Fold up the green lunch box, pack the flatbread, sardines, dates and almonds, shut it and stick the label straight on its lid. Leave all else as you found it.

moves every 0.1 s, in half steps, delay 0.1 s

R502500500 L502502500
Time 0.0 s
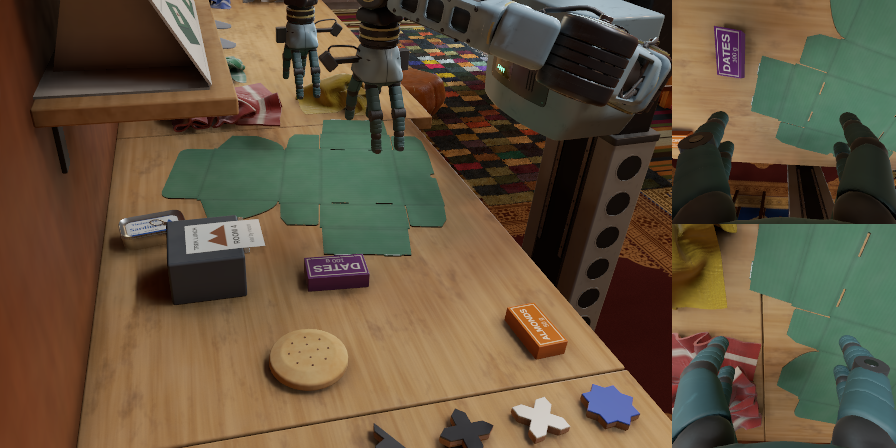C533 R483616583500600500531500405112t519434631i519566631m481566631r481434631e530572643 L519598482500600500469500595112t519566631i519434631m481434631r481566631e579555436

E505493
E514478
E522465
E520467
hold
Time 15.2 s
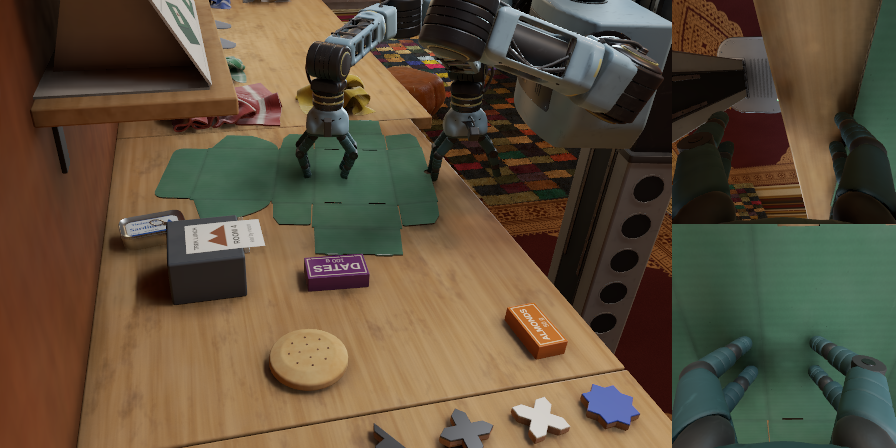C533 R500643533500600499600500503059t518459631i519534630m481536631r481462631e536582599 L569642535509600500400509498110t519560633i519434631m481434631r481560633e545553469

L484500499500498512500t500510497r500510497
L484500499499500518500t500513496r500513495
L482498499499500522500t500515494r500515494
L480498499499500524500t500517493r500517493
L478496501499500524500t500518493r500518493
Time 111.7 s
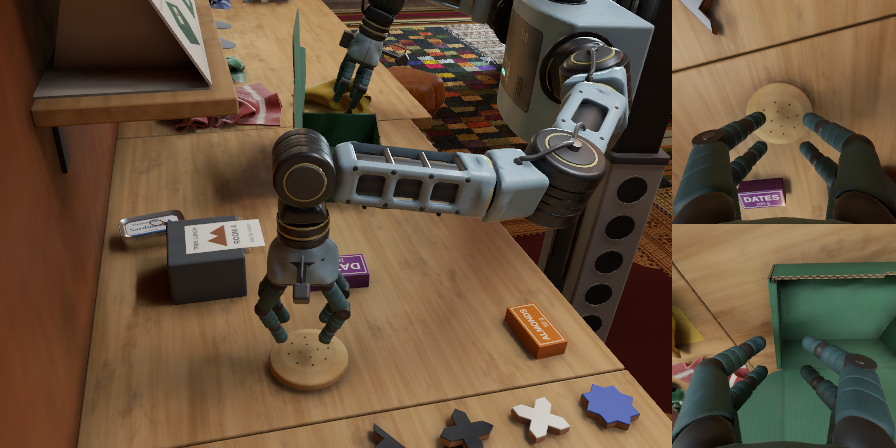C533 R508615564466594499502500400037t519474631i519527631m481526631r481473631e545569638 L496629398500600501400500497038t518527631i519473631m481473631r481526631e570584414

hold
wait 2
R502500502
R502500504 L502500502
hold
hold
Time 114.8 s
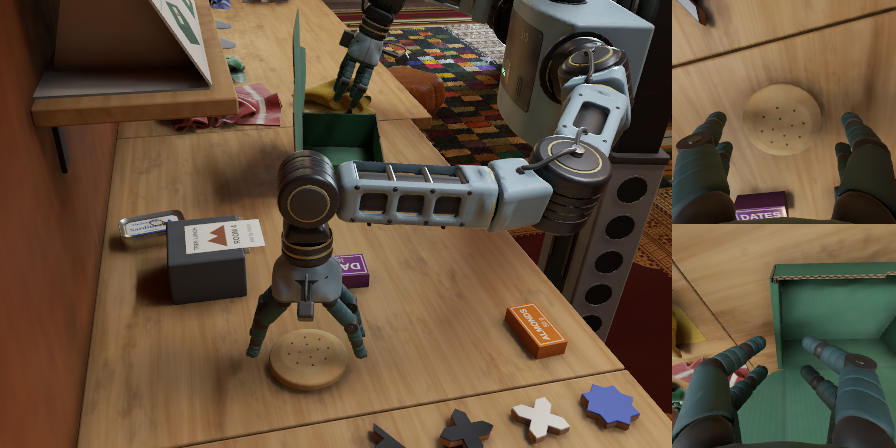C533 R508615564466594499502500400037t519474631i519527631m481526631r481473631e545569639 L497638399500600500400500498112t519567630i519432630m481433630r481568630e572586413

L502534500
hold
hold
hold
hold
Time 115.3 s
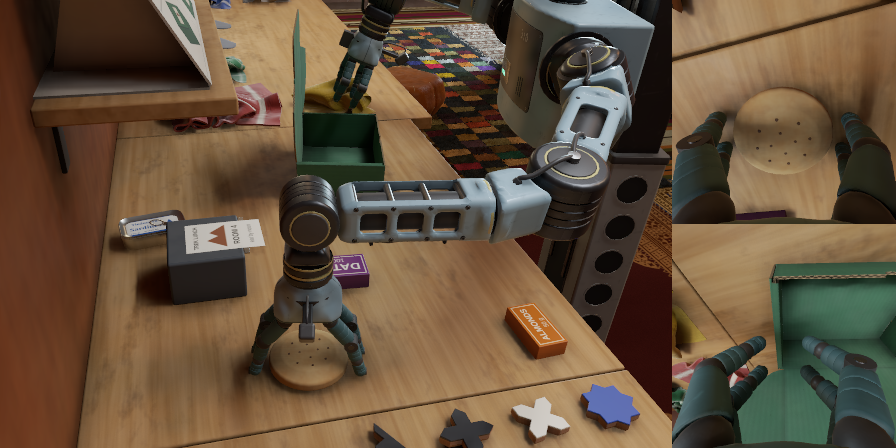C533 R508615564466594499502500400037t519474631i519527631m481526631r481473631e545569639 L497644399500600500400500497112t519567630i519432630m481433630r481568630e572587414

Lt500495501i500506501m500504501r500495501
hold
Lt500494501m500506501r500495501
Lt500495500i500505500m500506500r500495500
Lt500495500i500505500m500505500r500495500
Lt500496500m500505500
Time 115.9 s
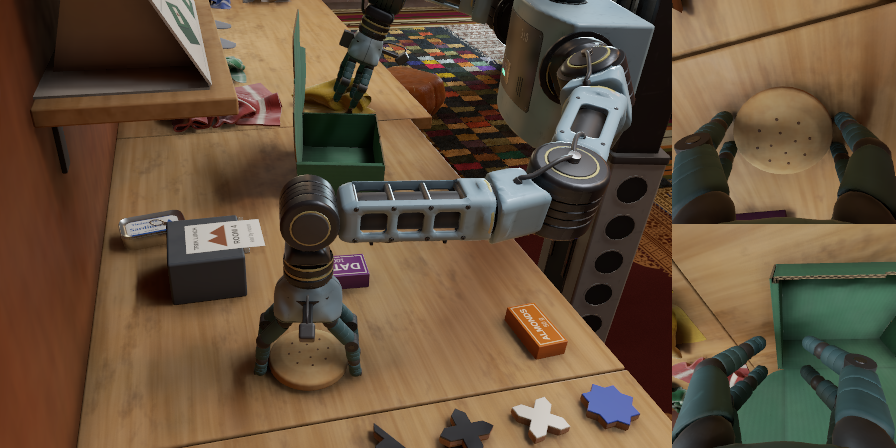C533 R508615564466594499502500400037t519474631i519527631m481526631r481473631e545569639 L497644399500600500400500497105t519560631i519439631m481439631r481561631e572587414

Lt500495500i500504500m500505500r500495500
Lt500496500i500504500m500505500r500495500
Lt500496500i500504500m500505500
Lt500501500i500504500m500499500r500496500
Lt500499500i500502500m500502500r500498500
Lt500495501i500507502m500508502r500493502
Lt500493501i500509502m500511502r500491502
hold
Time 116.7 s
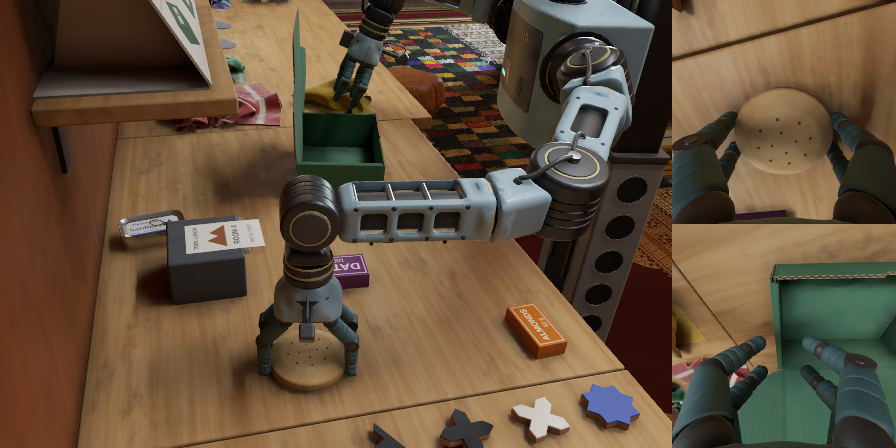C533 R508615564466594499502500400037t519474631i519527631m481526631r481473631e545569639 L497644399500600500400500497093t519554631i519445631m481446631r481555631e572587414

Lm500508501r500491501
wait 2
L502472502
L504442502
L512406500
L524388503
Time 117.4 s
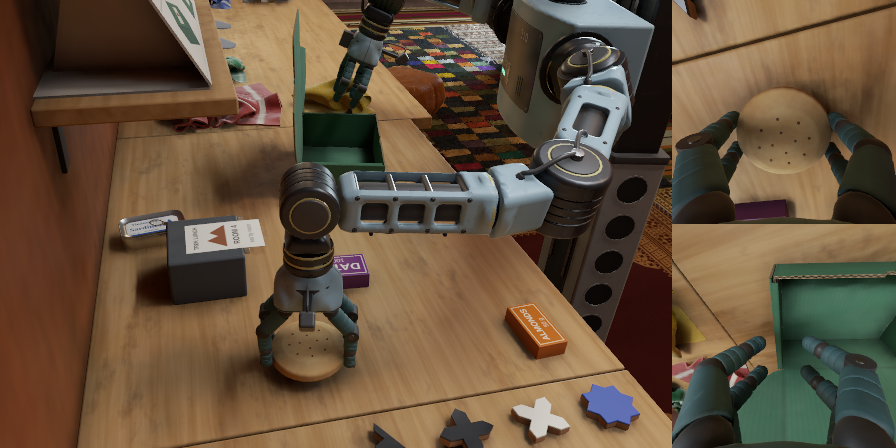C533 R508615564466594499502500400037t519474631i519527631m481526631r481473631e545569639 L498638399500600500400500498089t519552632i519447632m481448632r481552632e573586413

L539390521
L550404546
L545436582
L530466611
L515490631r500494501e502494498
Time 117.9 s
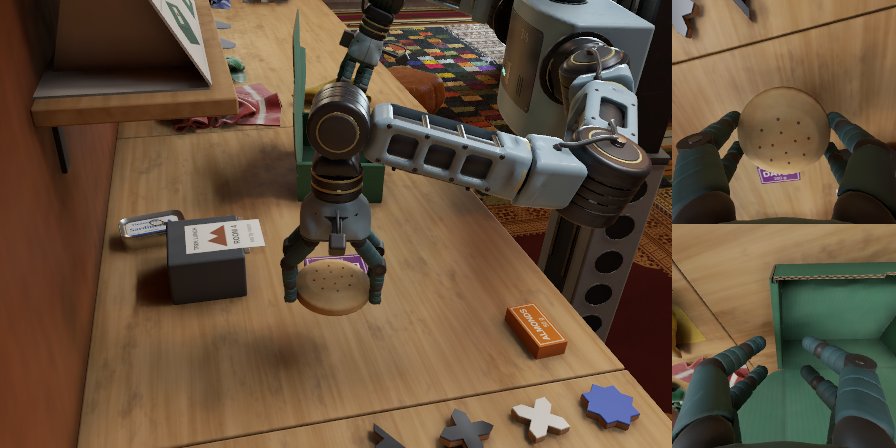C533 R508615564466594499502500400037t519474631i519527631m481526631r481473631e545569639 L505618408499600499400499497088t519552632i519448632m481448632r481552632e580580410

L507500640
L505502642
L505502642
L507504642
L507504642
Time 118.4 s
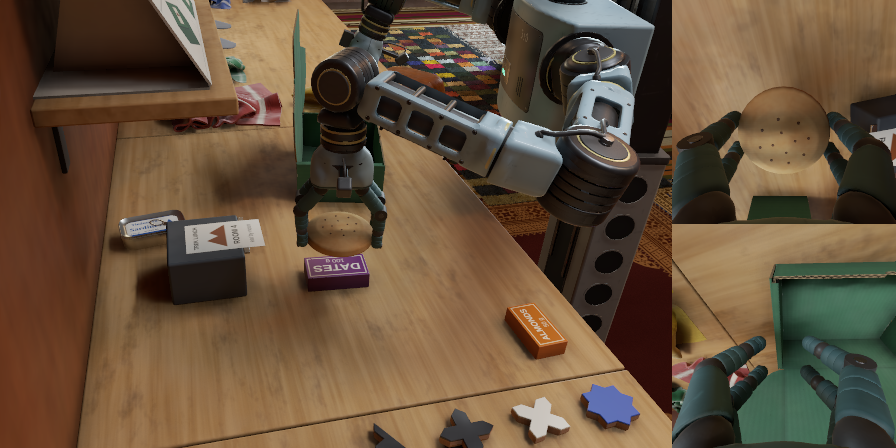C533 R508615564466594499502500400037t519474631i519527631m481526631r481473631e545570639 L507617437500600499400500497087t519551632i519449632m481449632r481551632e577581411

L507504642
L505504642
L505504644
L505504644e426496549
L505504642e424482557
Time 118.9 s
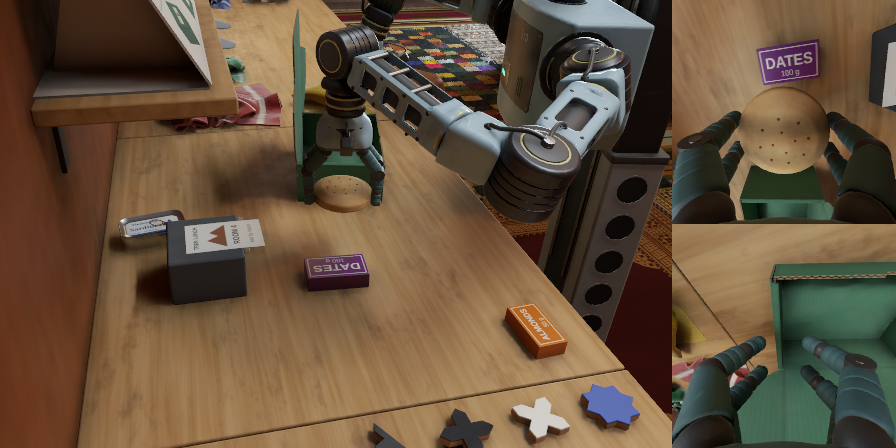C533 R508615564466594499502500400037t519474631i519527631m481526631r481473631e545570639 L507618467500600499400500497086t519551632i519449632m481449632r481551632e564584418

L505504640e428474559
L505502640e427482569
L505502640e427478581
L507502640e431480590
L505504640e437486596
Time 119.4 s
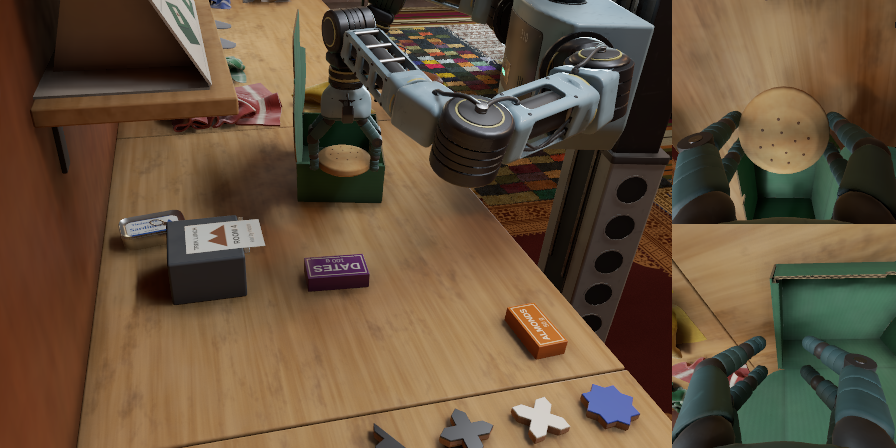C533 R508615564466594499502500400037t519474631i519527631m481526631r481473631e545569639 L508618497500600499400500497086t519551632i519449632m481449632r481551632e547581432

L505504640i500504500e442490604
L505504634
L505502596
L504502550
hold
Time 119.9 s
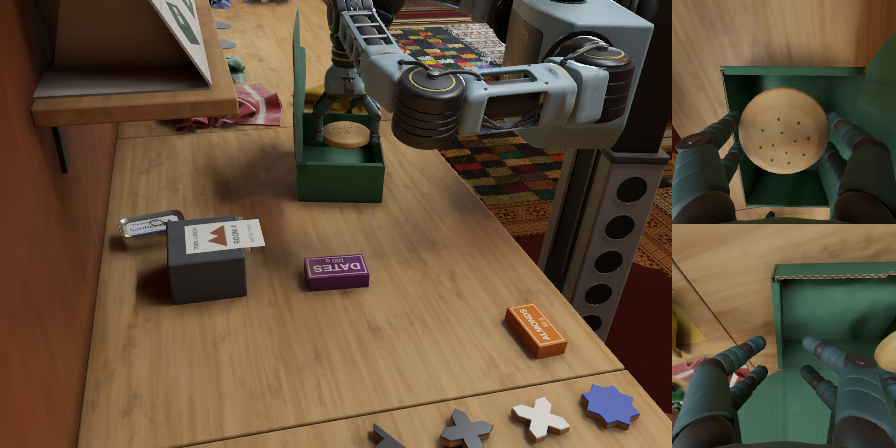C533 R508615564466594499502500400037t519474631i519527631m481526631r481473631e545569639 L509619524501600499400501497086t519551632i519449632m481449632r481551632e536578453

hold
hold
hold
L490526500
L480550499
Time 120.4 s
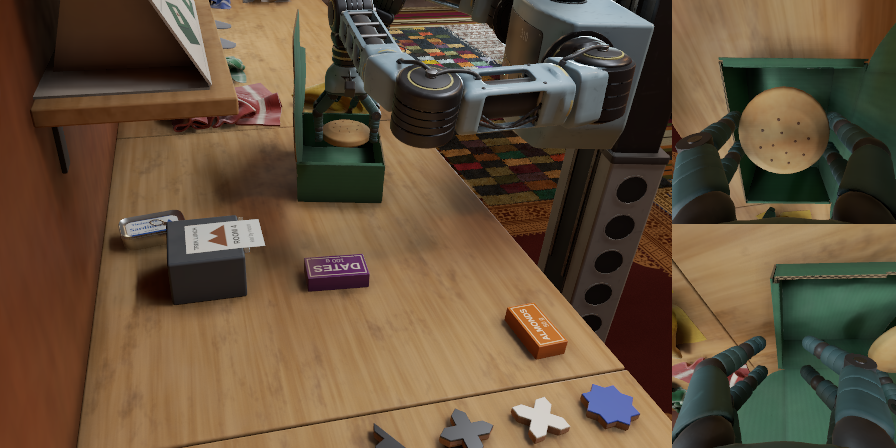C533 R508615564466594499502500400037t519474631i519527631m481526631r481473631e545569639 L508619525500600500400500497086t519551632i519449632m481449632r481551632e535578454

L482572499
L490580500
L498584500
L502582498
L502566498
